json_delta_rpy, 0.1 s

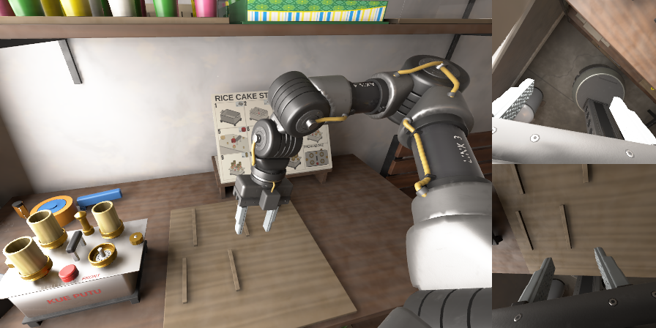R 412 -268 156, 1 22 -98, -27 -94 -22, 58. L 361 395 281, 0 0 -100, 10 -99 0, 110. Base. Head -34 32. Camera 124 -51 541, 70 -48 -52, -56 -83 0

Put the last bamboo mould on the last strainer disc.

{"right": {"position": {"x": 6.8, "y": -21.6, "z": -4.8}, "rotation": {"roll": -0.7, "pitch": 1.4, "yaw": -3.7}}}
